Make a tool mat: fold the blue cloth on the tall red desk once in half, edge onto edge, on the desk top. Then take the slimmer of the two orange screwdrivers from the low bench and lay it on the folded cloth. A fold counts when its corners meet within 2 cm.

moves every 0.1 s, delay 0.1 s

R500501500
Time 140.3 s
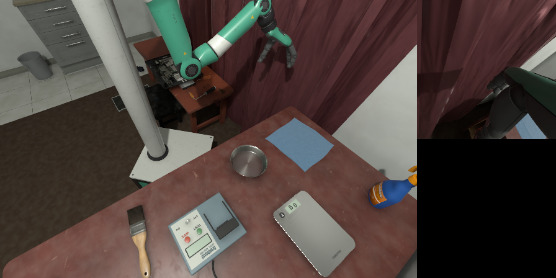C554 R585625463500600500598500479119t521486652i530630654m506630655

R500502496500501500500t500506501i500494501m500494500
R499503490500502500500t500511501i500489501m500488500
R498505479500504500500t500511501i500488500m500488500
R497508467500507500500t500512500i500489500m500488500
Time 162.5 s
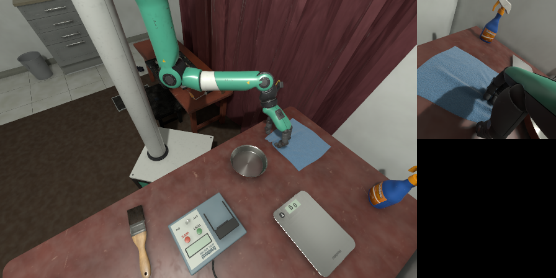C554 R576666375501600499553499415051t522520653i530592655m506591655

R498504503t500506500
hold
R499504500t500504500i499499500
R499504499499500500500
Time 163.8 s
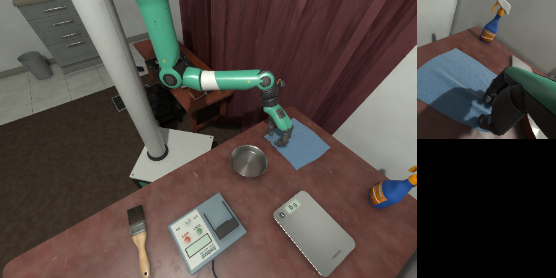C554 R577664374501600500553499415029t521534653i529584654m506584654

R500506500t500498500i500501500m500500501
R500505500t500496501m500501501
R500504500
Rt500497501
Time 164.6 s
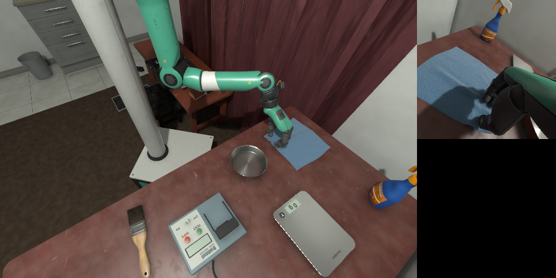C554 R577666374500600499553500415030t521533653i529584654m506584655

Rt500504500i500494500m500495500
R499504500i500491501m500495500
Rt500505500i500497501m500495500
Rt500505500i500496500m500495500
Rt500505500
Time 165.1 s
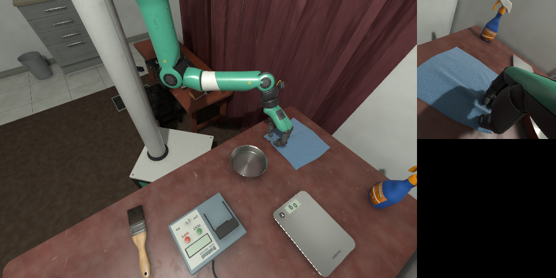C554 R577666374500600500553500415021t521536653i529577655m506579655

Rt500503499i500496499m500499499
Rt501507498i500494499m500498499
Rt501509497i500493498m500498499
Rt501508498i500495499
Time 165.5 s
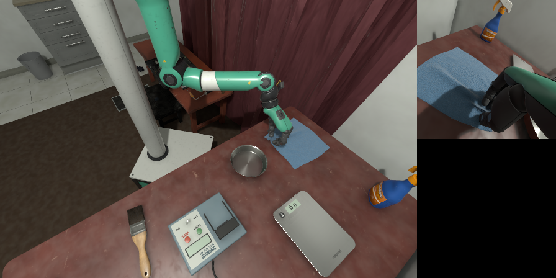C554 R577666374500600500553500415014t521539653i529573654m506575654

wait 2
Rm500499500
hold
Rt500506499i500496499m500497500
Rt500508498i500495498m500497499
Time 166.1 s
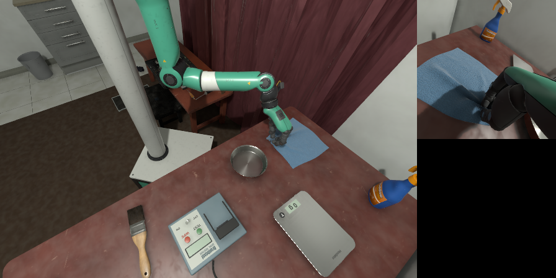C554 R577666374500600499553499415002t522547651i529568653m506572653

Rt500508498i500495498m500497499
Ri500494498m500498499
hold
Rt500507498m500499500
R500502500
R500499500t500506498
R500495499
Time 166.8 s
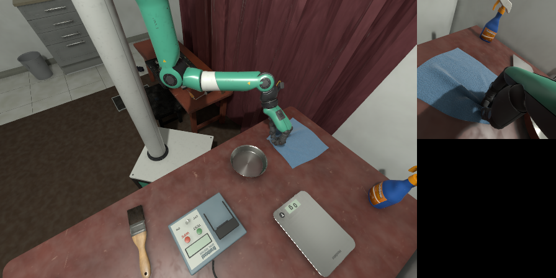C554 R577666374500600499553499415000t522550651i530568653m506568652

R502489497500501500500i500494498
R504484493500504500500t500505498
R506483488500508500500
R509485483500512500500
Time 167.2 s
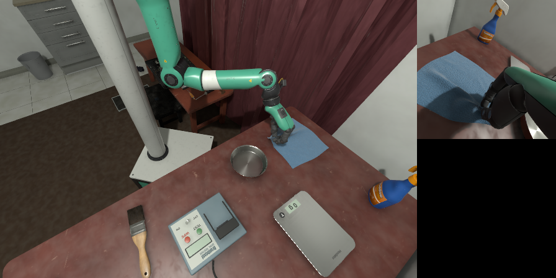C554 R577661373500600499550499414000t522550651i530568653m506568652

R511490478500514500500t500505499i499495499
R512496476500514501500
R511503476500512501500
R511509478500510500500t501506498i500494498m500499500
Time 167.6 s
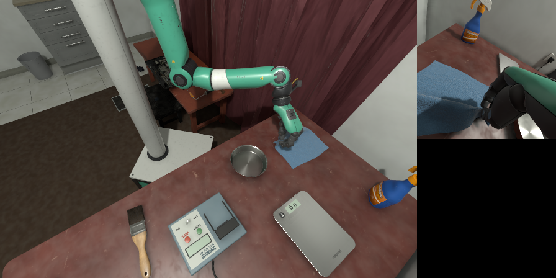C554 R582656363500600500532500405000t522549652i529567654m506568652

R509514482500506500500
R507515487
R504512492
R502508495
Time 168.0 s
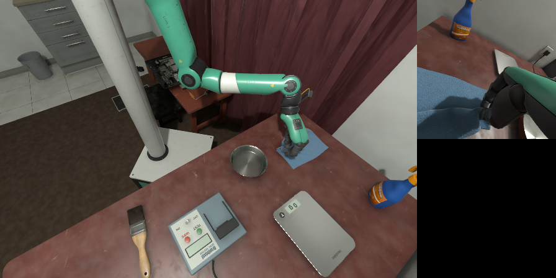C554 R586661355499600501523501403000t522549652i530567654m506568652

R501505498
hold
hold
hold
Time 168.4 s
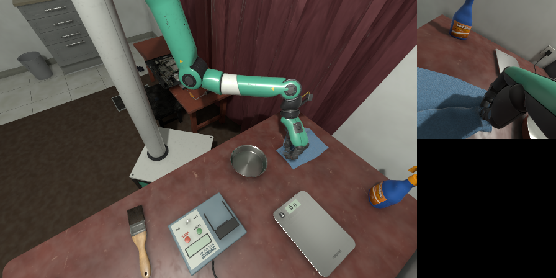C554 R586663354500600500523500403000t522549652i530567654m506568652

Rt500504499i500496499m500501501
Rt500496500i500504500m500507502
Rt499487502i500513501m500513502
Rt499484502i500516501m500514501
hold
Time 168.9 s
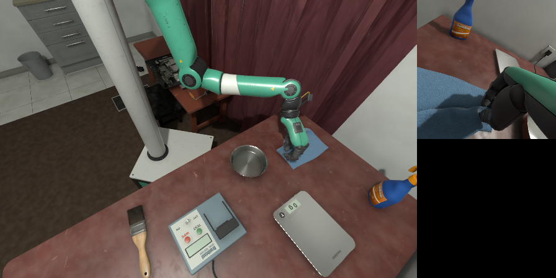C554 R586663354500600500523500403014t521542653i530575654m506577654

Rt500494500i500505500
hold
hold
hold
hold
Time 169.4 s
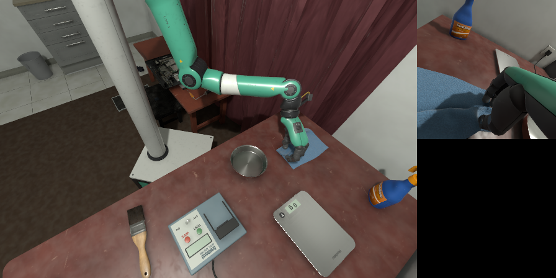C554 R586663354500600500523500403030t521533653i530583655m506583654

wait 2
R500495500t500497500i500503500m500503500
R500487501
R502476504
R504470509500501500500
R507477517500508500500
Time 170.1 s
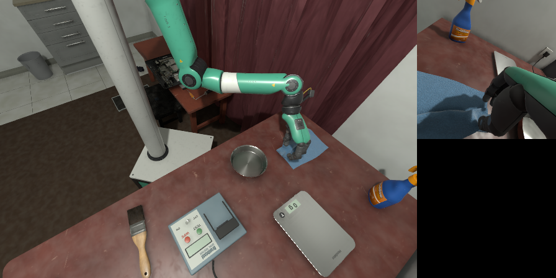C554 R587657355500600500523500403035t521530653i530586655m506586654

R510489524500515500500
R512498528500517500500
R512503529500517501500
R512504529500517501500
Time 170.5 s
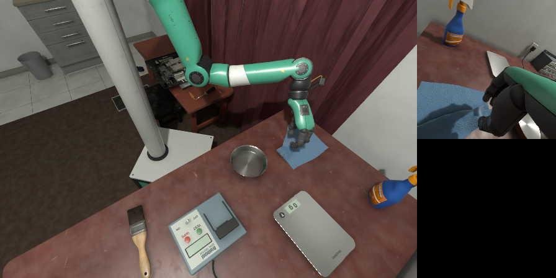C554 R591650365501600500505500400036t521530653i530586655m506586654

R512504529500518500500
R512504529501518500500
R512504529501517501500
R511504527501516501500
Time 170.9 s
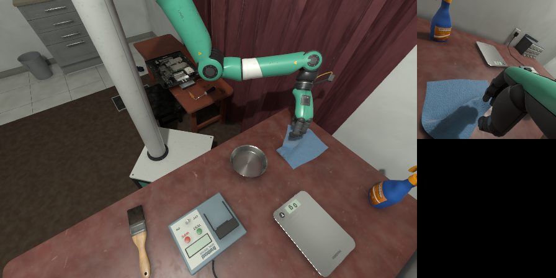C554 R596652378501600499477500403036t521530653i530586655m506586654

R510504524501514500500
R508503517500510500500
R505502511500507500500
R502501505
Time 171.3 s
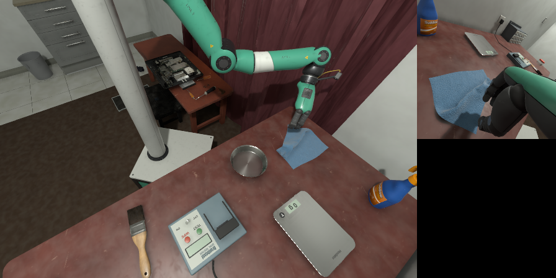C554 R600653388500600499457499410036t521530653i530586655m506586654

hold
hold
hold
R499507499500498500500
R498514497500496500500
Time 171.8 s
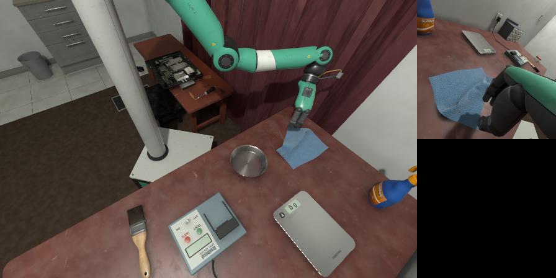C554 R600653389500600500455500411036t521530653i530586655m506586654

R497523496500494500500
R497527496500494500500
R497522497500496500500
R499514499
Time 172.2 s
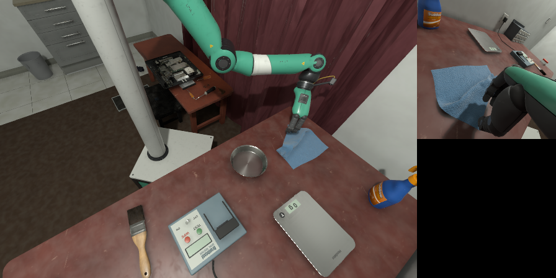C554 R599662388500600500462500408036t521530653i530586655m506586654

R500509500
R501506500
R500504500
hold
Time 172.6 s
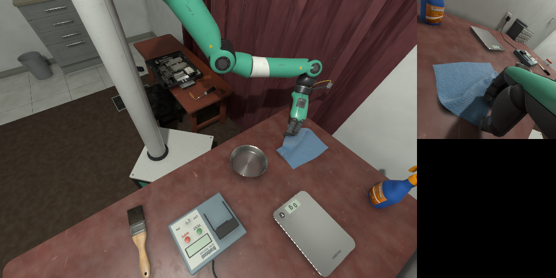C554 R599666388500600500463500407035t520530653i530586655m506586654

Rt501499500
Rt502499500
Rt501503500i500497500m500497500
Rt501509500i500491500m500492500
Rt501502500i500497500m500499500
Rt501504499i500497499m500499499
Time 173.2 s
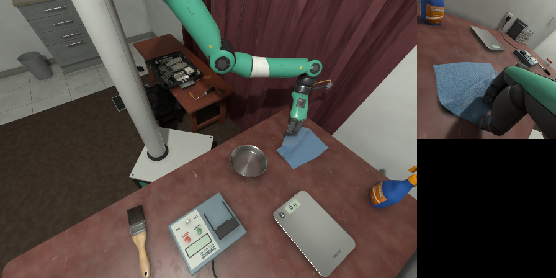C554 R599666388500600500463500407026t521534653i530581655m506581654

Rt501507498i500495498m500498499
Rt501509499
Rm500497500
Rt500503500
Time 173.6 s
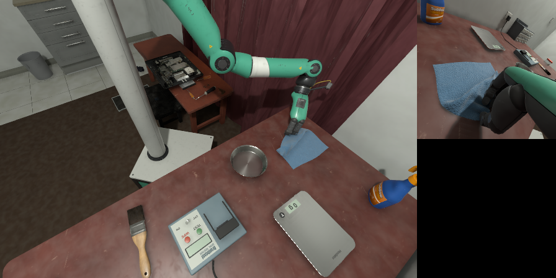C554 R599666388500600500463500407016t522541652i530576653m506580653

Rt500502500i500498500m500498500
hold
Rt500502499i500498500m500498500
Rt500503499i500498500
Rm500499500
Rm500499500
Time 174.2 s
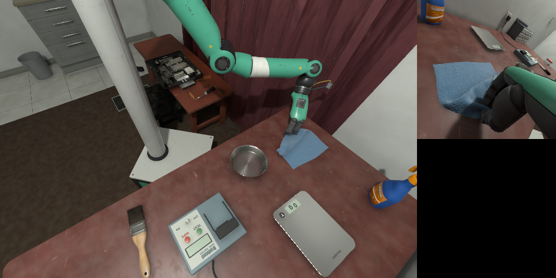C554 R599666388500600500463500407009t522545651i530573653m506577653

Ri500499500
Rm500499500
Rt500504500i500497500m500498500
Rt500506499i500496499
Rt500506499i500495499m500497500
Rt500505499i500496499m500497500
Ri500496499
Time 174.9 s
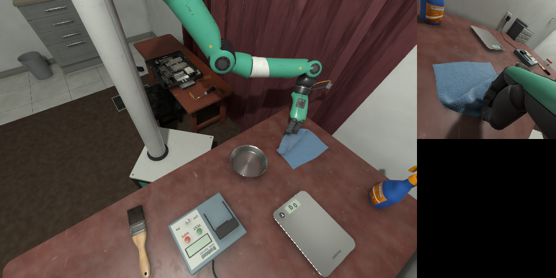C554 R599666388500600500463500407001t522550650i530570653m506573653

Rt501505499i500495499m500498500
Rm500498500
R501501500
R501497499m500498500
R502492498500499500500i500495499
R504488496500496500500
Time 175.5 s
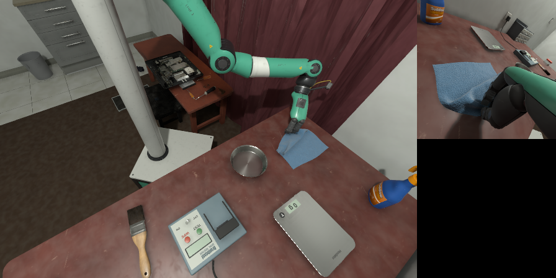C554 R599665387500600500463500407000t522550651i530569653m506569653

R505487494500492500500
R505489494500487500500t500506498i499494498m500499500
R505492494500483500500
R506493493500482500500
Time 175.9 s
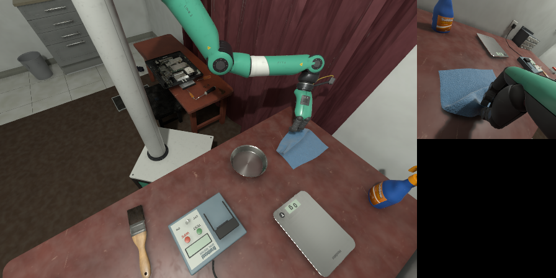C554 R601660385500600500475500403000t522550651i530569654m506568653

R506494493500481500500
R507494493500481499500
R507496493500482499500
R507497492500482500500
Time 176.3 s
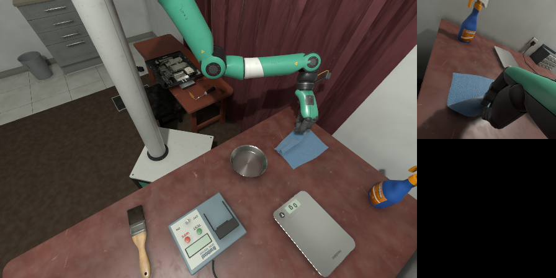C554 R604656382500600500504500400000t522550651i529569654m506568653

R507498492500482500500
R507498493500482499500
R505500494500482499500
R505500494500482499500
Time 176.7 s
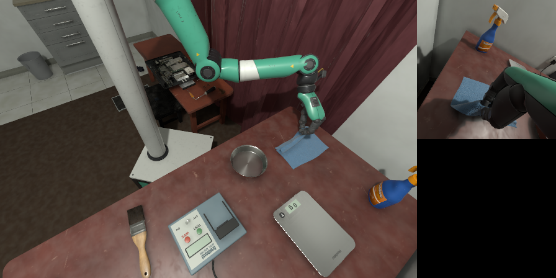C554 R607655379499600500531500405000t522550651i529569654m506568653

R506500493500482499500
R506501494500482500500
R506500494500482500500
R506500493500481499500
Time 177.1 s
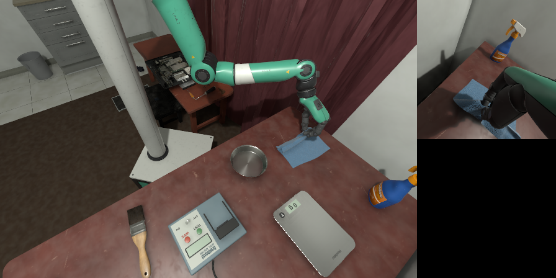C554 R610654376499600500557500418000t522550651i529569654m506568653

R505501493500481499500
R505502494501482500500
R506502494501482500500
R506501493500482499500
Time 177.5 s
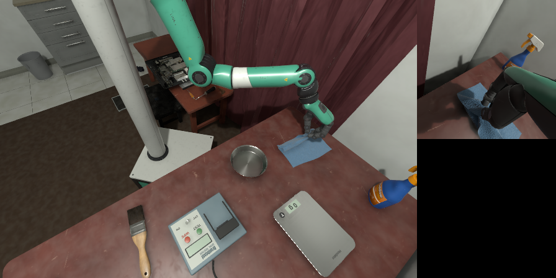C554 R612654373500600500578500437000t522550651i529569654m506568653

R506501493500482499500
R506501493500482500500
R506500493500482500500
R506501494500482500500
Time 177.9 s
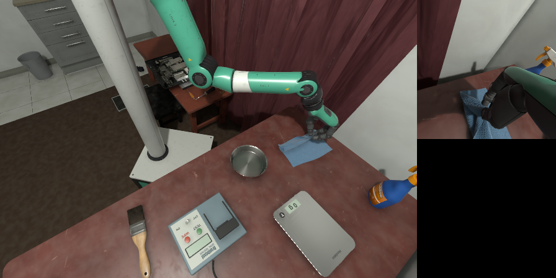C554 R615654370500600500592500461000t522550651i529569654m506568653

R505502494501482500500
R506502494501481500500
R505502493500481500500
R506502493500482500500
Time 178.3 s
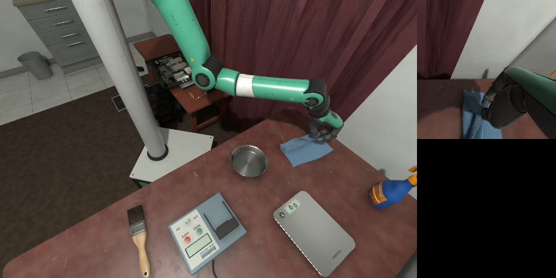C554 R617655368500600500599500489000t522550651i529569654m506568653

R506504493500482500500
R507506492500482500500
R508509491501482500500
R511514488501484500500
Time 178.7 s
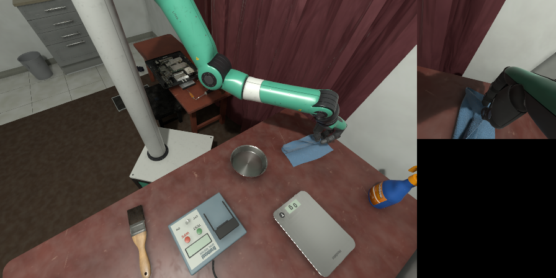C554 R620656364500600499598500518000t522550651i529569654m506568653

R511516489500486500500
R507513492500490499500
R503508495500495499500
hold
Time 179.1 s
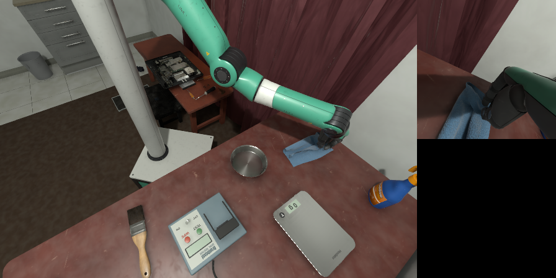C554 R624662360500600500592500538000t522550651i529569654m506568653

hold
hold
hold
R502502499
R503503496
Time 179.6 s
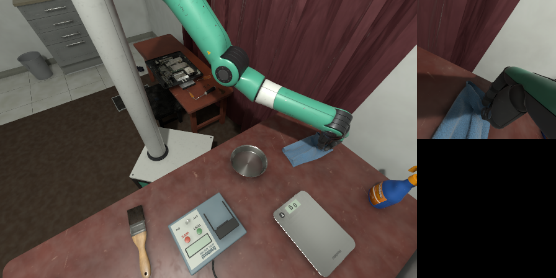C554 R625663359500600500592500539000t522550651i529569654m506568653

R505503494
R505503493
R505503494
R503503496
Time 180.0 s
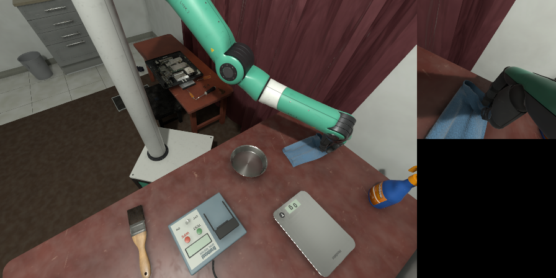C554 R627663357500600500592500539000t522550651i529569654m506568653

R502502498
R501501499
hold
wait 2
Rt501504499i500496499m500501500
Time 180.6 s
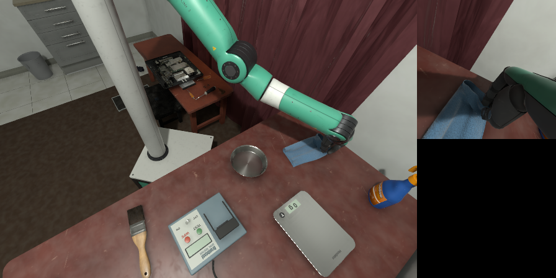C554 R627664356500600500592500539000t522550651i529569654m506568653

Rt500497501i500502500m500506501
Rt500489502i501509501m500511502
Rt500486502i500511501m500511501
hold
Ri500504500
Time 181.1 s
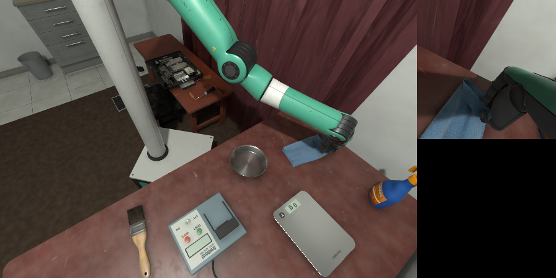C554 R627664356500600500592500539015t522541653i530576655m506578655

hold
hold
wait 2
R500496500t500505500i500495500m500495500
R499490500
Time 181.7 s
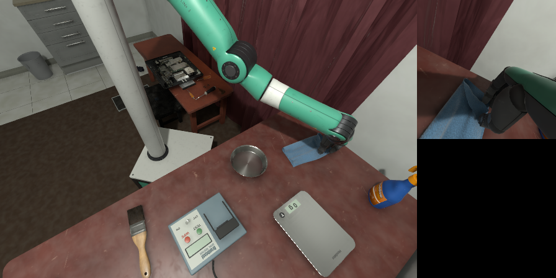C554 R627664356500600500592500539024t522536653i530580655m506580654

R493486501500503498500t500505500m500495500
R486485502501508496500t500505499i500498499m500499500
R480489504502512495500t499500500i500499500
R478494504502514493500t499500500m500499500
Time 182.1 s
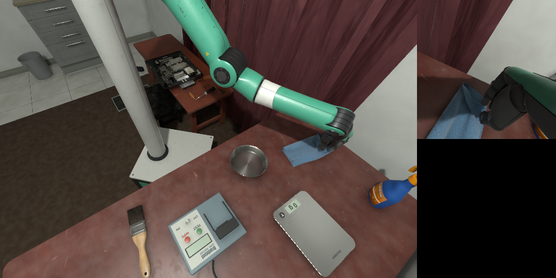C554 R624657357504600500594497534013t522541653i530575654m506575654

R476497504502514493500t500499500m500499500
R478498504502513493500
R484499504502510495500
R489500503501507497500
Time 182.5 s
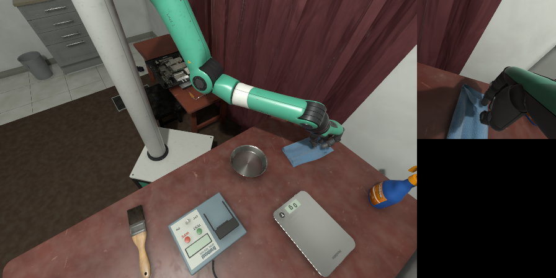C554 R615654359514599501598486513013t521541653i530575655m506575654

hold
hold
R500502500500500500500
hold
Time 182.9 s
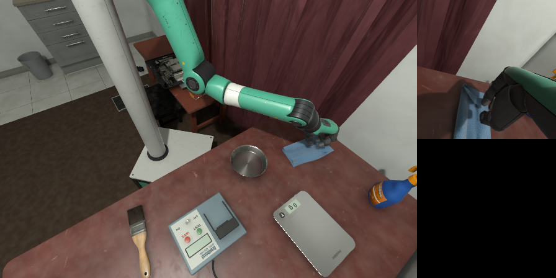C554 R612654359517599501598483507013t521541653i530575655m506575654

R500502500t500502500i500498500m500498500
R500507500500499500500m500499500
R500514500500498500500t500506498i500495498m500498499
R501519500500498500500t500501500i500499500m500499500
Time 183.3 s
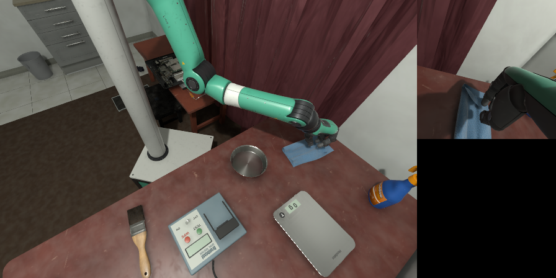C554 R612655359517598501598483508010t522543653i530573655m506573654

R503520500500498500500t500503499i500497499m500498499
R504517500t501506498i500496499m500498499
R505511500t500499501i500501501m500500501
R504507500t500498501i500502501m500501501
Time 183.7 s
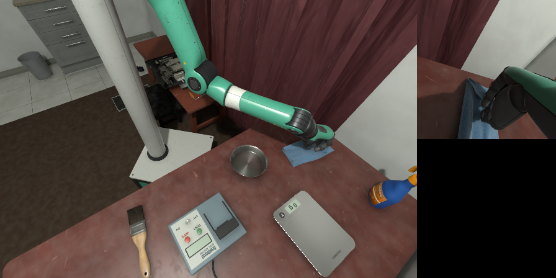C554 R613663359517599502598483510003t522547652i530569653m506571653

R503506500t500501500i500499500m500499500
R501505501t500498501i500501500m499500500
hold
Rm500501500
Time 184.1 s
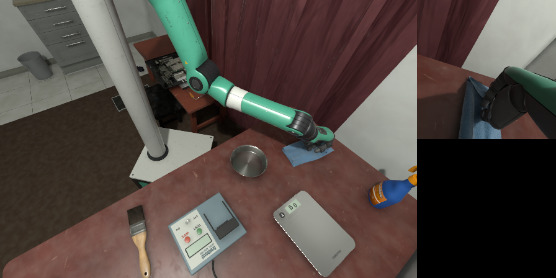C554 R615665359517599502598483510003t522547652i530570654m506571654

Rt500497501
Rt500496501
R500503500
hold
R500504500
Rt499496500
R499504500
Rt499495501
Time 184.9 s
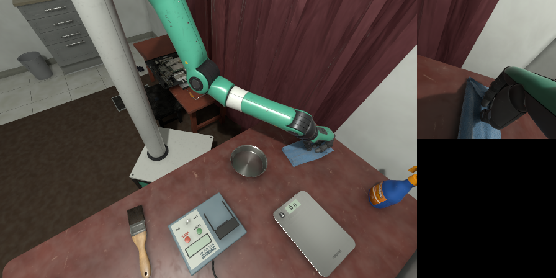C554 R615665359517599502598483510007t522545653i530572654m506572654

Ri500504500m500505499
hold
Ri499510502m501507501
Ri499510502m501509503
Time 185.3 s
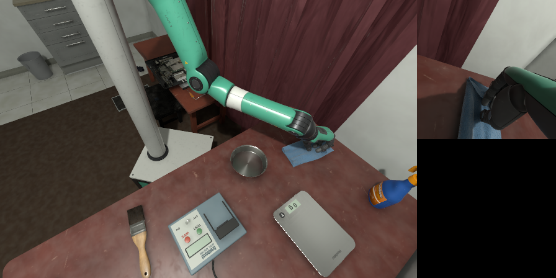C554 R615665359517599502598483510011t522545653i530575654m506577653

Ri500510502m500509503
Ri500510502m500510503
Ri500510501m500510502
Ri500510501m500510502
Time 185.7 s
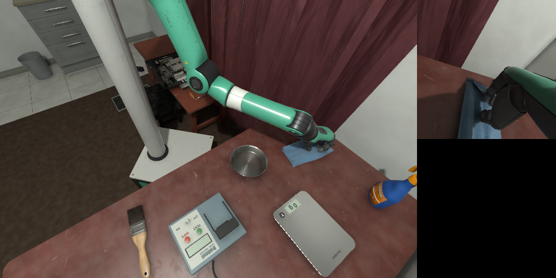C554 R615665359517599502598483510024t522544653i529589658m506588657

Ri500510501m500510502
Ri500510500m500510501
Ri500510500m500510501
Ri500510499m500510501
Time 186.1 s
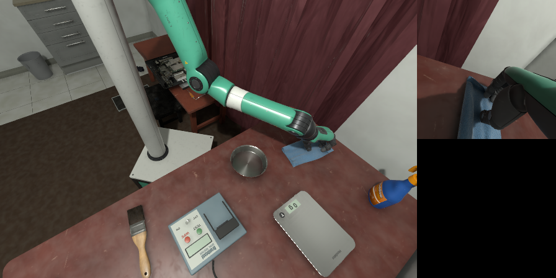C554 R615665359517599502598483510037t522544653i529602658m506601659

Ri501510499m500510500
Ri501510499m500510500
Ri501510498m500510500
Ri500510498m500510499
